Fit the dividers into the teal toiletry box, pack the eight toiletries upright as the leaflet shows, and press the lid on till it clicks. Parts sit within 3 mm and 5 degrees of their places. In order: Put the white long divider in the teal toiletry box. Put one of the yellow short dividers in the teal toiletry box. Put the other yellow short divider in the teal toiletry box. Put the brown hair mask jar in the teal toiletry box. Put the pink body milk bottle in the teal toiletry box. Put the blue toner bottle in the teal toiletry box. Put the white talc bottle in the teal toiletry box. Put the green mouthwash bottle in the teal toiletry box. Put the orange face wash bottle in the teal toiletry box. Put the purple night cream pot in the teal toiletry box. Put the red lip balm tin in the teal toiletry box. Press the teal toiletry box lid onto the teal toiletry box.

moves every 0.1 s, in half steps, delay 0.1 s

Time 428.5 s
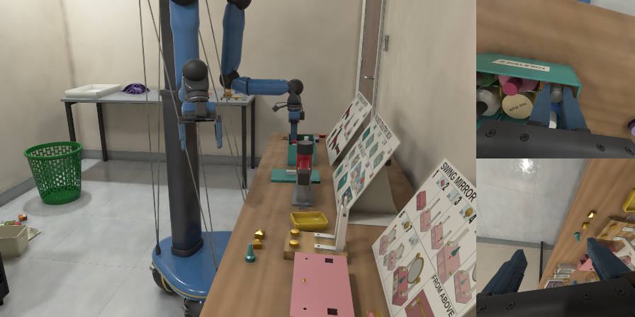C519 R477585528509590457597502524094e458560626 L568625696501600500515500599019e494559728

hold
hold
L500500500500500500510
L500500500500500500507
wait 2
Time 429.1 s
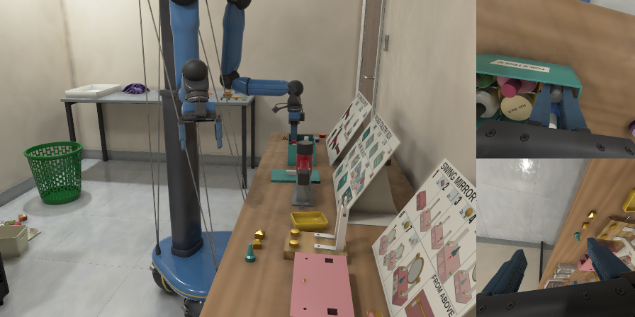C519 R477585528509590458597502524094e458560626 L568625696501600500515500599019e494559728

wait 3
L500500500
hold
hold
L500480500
L500456500500500500540
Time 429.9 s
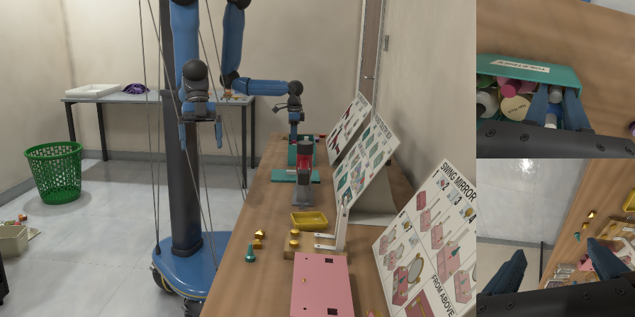C519 R477585528509590457597502524094e458560626 L568625696501600500515500599026e494559728

L501442502500500500540
L506438510501500497540
L527454540500498491540
L548476569499496487536
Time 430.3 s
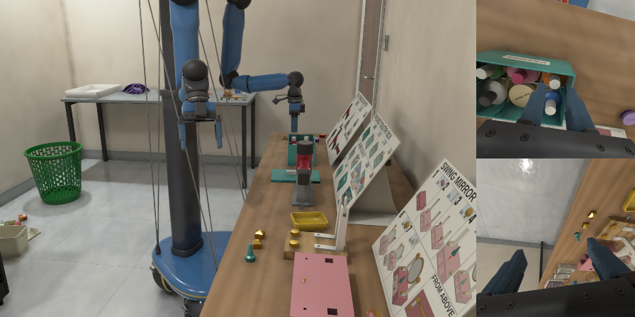C519 R477585528509590457597502524094e458560626 L568614697502600500515500599040e494559728

L559494584499496482500
L563504588501496481500
L563512591501496481500
L563514591500496479500
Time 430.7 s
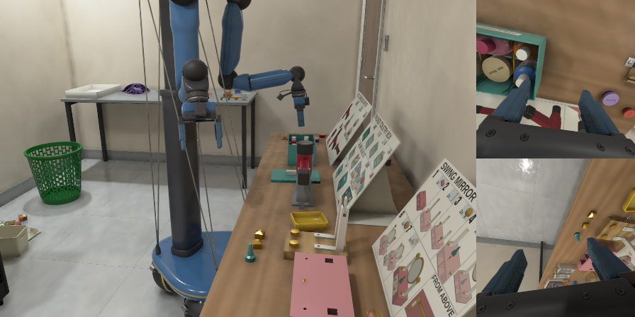C519 R477585528509590458597502524094e458560626 L582612716515599499511499599076e494559723

L559516593500496479500
L557516594500496479500
L555520593500496479500
L554524591498496480500
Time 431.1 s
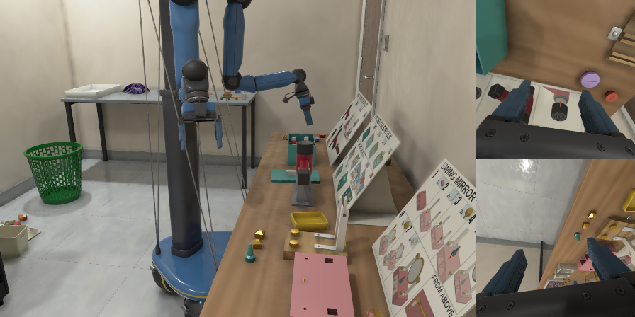C519 R477585528509590458597502524094e458560626 L593615734528596498509499600076e498559721

L546532582499496482500
L539538570498496485500
L525542544499498489500
L511542519
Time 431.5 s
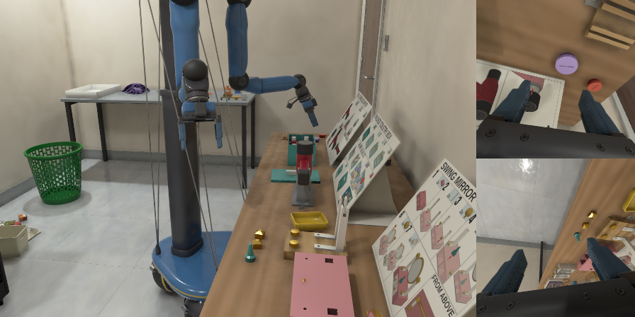C519 R477585528509590458597502524094e458560626 L603621752540592497506500600076e506560723

L503526505
hold
L500500500
hold
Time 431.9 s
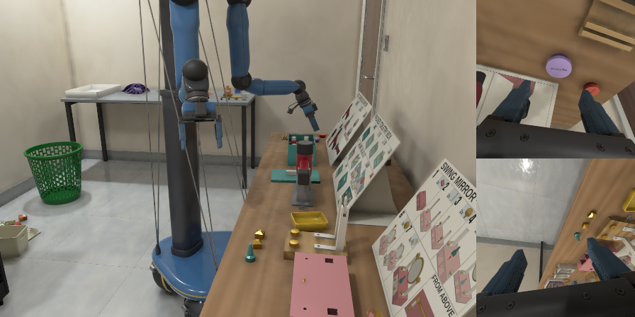C519 R477585528509590457597502524094e458560626 L604627754542591497506500600076e508560723

L500504500
L498516501
L496528500
L496540500502498499500
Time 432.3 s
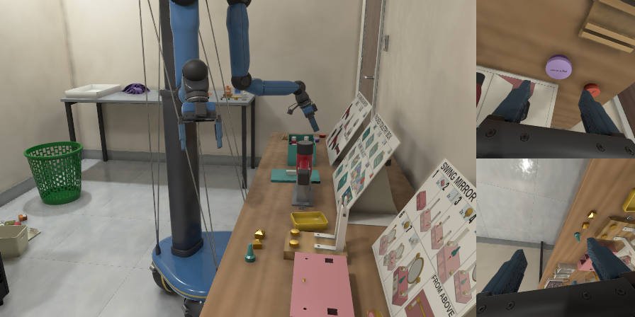C519 R477585528509590457597502524094e458560626 L604630754542591497506500600076e508560724

L497546502
L497542502
L498534501
L500528500
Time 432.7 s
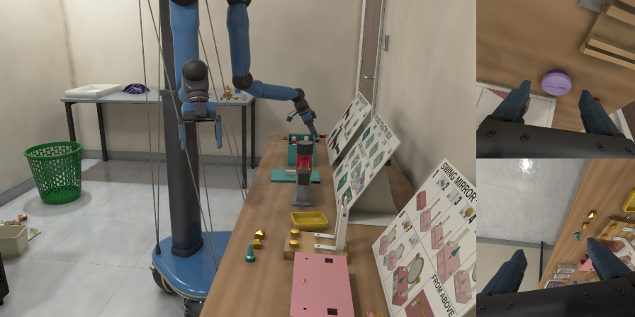C519 R477585528509590458597502524094e458560626 L603638754542591498505499600076e509560724

L500520500
hold
L498502501
L498500501500500500460
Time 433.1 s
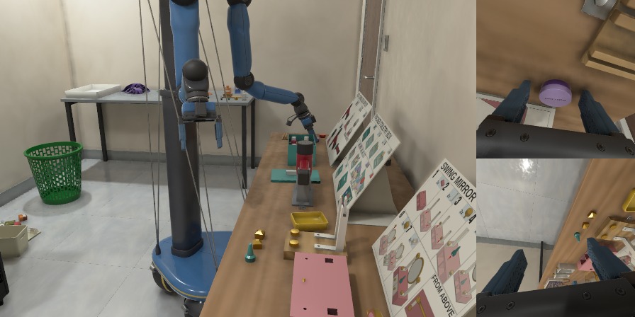C519 R477585528509590457597502524094e458560626 L603643754542591498505499600076e511560725

L499500498500500500460
L500498500500500500460
L500500500
L500500500
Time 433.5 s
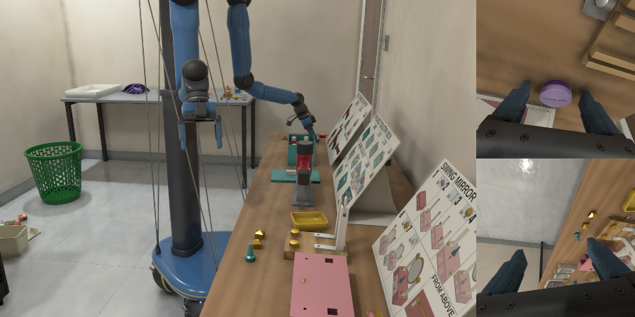C519 R477585528509590457597502524094e458560626 L603643754542591498505499600076e511560725

L500500500500500500460
L500498500500500500460
L500498500500500500490
L500500500500500500490
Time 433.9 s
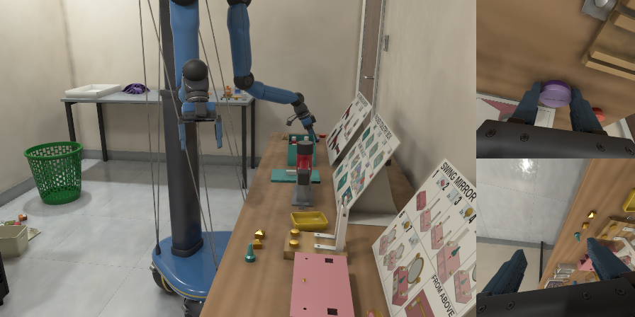C519 R477585528509590457597502524094e458560626 L603643754542591498505500600046e511560725

L500500500500500500490
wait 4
L500480500
L499458498
L496444481
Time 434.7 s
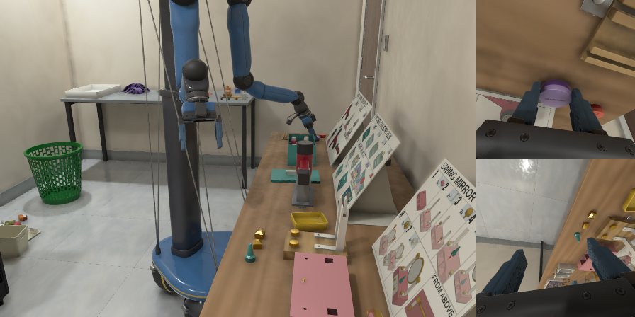C519 R477585528509590457597502524094e458560626 L603638754542591498505499600046e509560724

L492438461501502502500
L487440436
L485450417499502503500
L483458409500502504500
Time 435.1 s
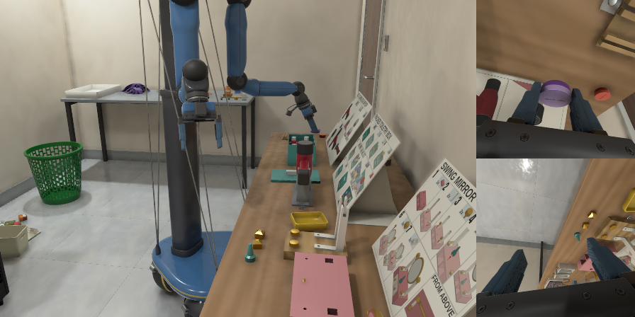C519 R477585528509590457597502524094e458560626 L601625741541591499506499600046e501560721

L481460405500502504500
L477462405499504503500
L474464405
L469466405497502499500
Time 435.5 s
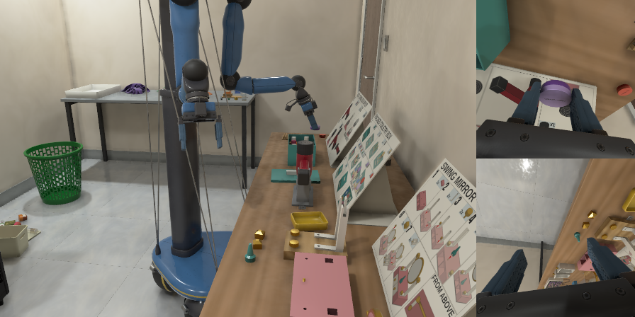C519 R477585528509590457597502524094e458560626 L597618723539592499508498600046e495559722

L468468406497504499500
L465474405497504499500
L464478403496504497500
L464484403498504497500
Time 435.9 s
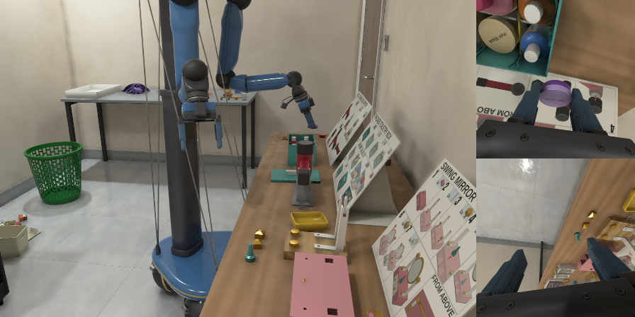C519 R477585528509590457597502524094e458560626 L589611703540592497510499600046e490558727

L462490404
L465502409499502498500
L470514423
L481528451497502499500
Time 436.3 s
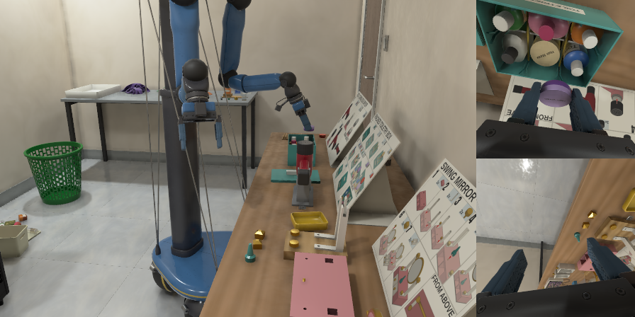C519 R477585528509590457597502524094e458560626 L581610681542591497511498599046e494558733

L492536477
L497526495
hold
L500500500
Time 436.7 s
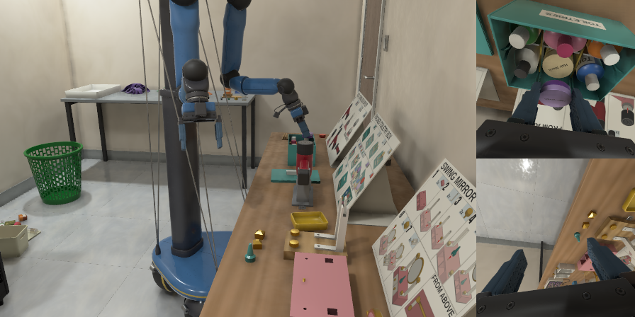C519 R477585528509590458597502524094e458560626 L580616678542591496512499599046e495559733

hold
L499504498
L497520499
L498538501501500502500
L500546500
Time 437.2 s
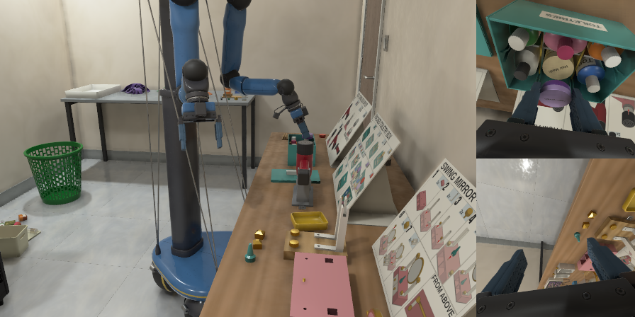C519 R477585528509590458597502524094e458560626 L580618678542591496512499599046e495559733

L500544500
L500534500
L500524500
L498512501
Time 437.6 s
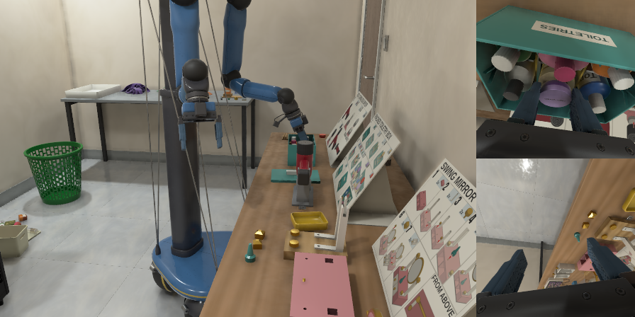C519 R477585528509590457597502524094e458560626 L580628678541591496512499599046e496559732

hold
L498502501
hold
L500502500500500500510
L500502500500500500508
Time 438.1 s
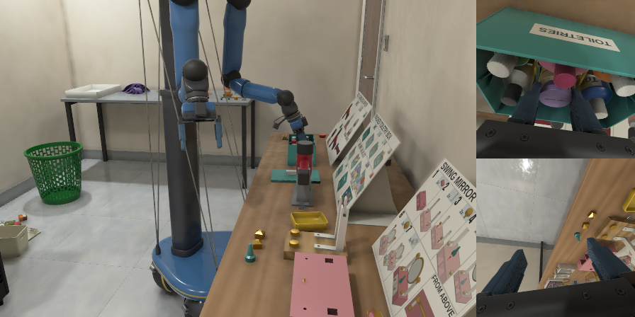C519 R477585528509590457597502524094e458560626 L580628678542591496512499599046e496559732

hold
hold
hold
hold
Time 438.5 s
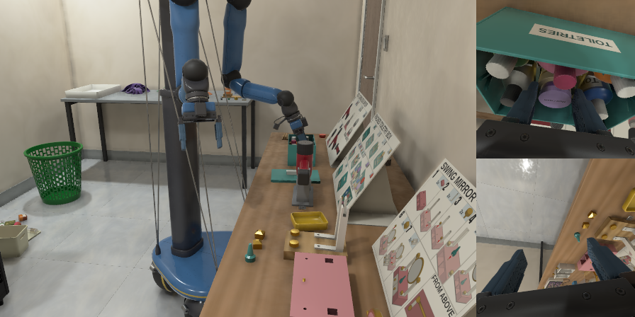C519 R477585528509590458597502524094e458560626 L580629678542591496512499599054e496559732

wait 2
L500480500
L500458500500500500510
L498446501
L499442503
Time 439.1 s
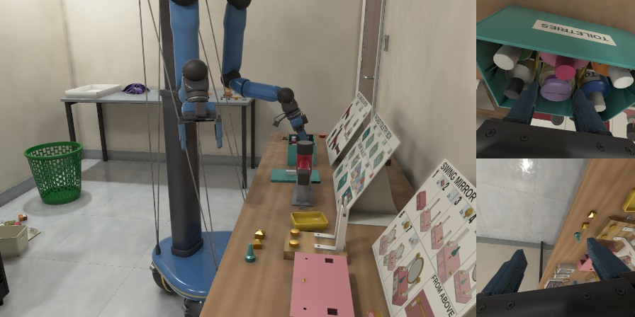C519 R477585528509590457597502524094e458560626 L580624678542591496512499599054e495559732

L506440515501498502500
L514444533501494502500
L525464561498490501500
L535488586498486501500
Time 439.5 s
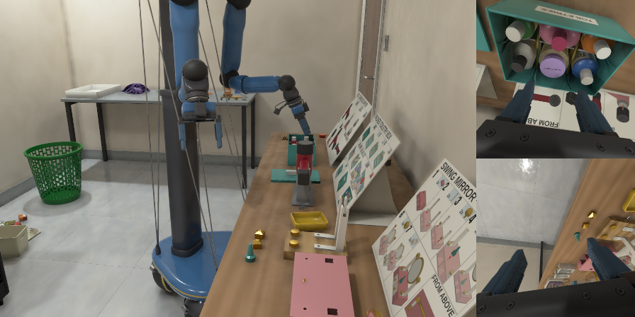C519 R477585528509590457597502524094e458560626 L581611682541591496510499600064e494558733

L538502596498484501500
L541506597498484501500
L541508597500484500500
L540510595501482502500
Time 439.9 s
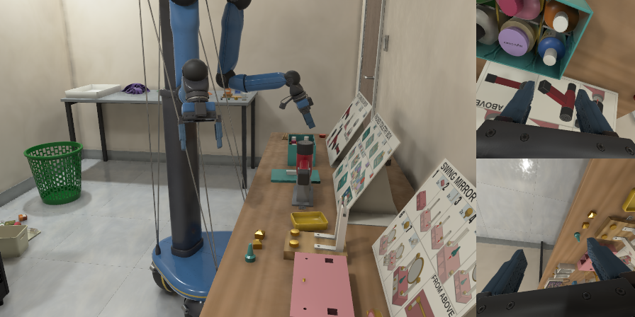C519 R477585528509590457597502524094e458560626 L589610702540592499499502600064e490558728

L539512598501482502500
L539512598500482500500
L541510597502482499500
L542512598502482499500
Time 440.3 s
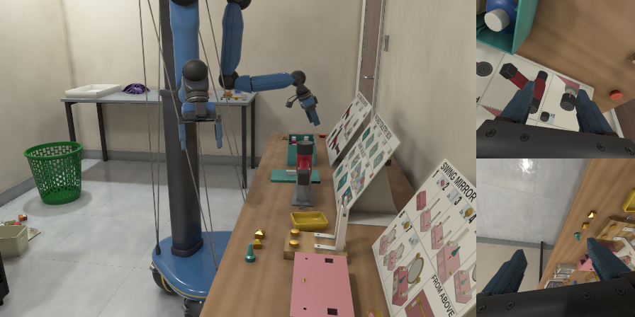C519 R477585528509590458597502524094e458560626 L597613723539592503486502599064e494559723

L541512597502482499500
L541512597503482498500
L541512597504482500500
L541512597504482500500
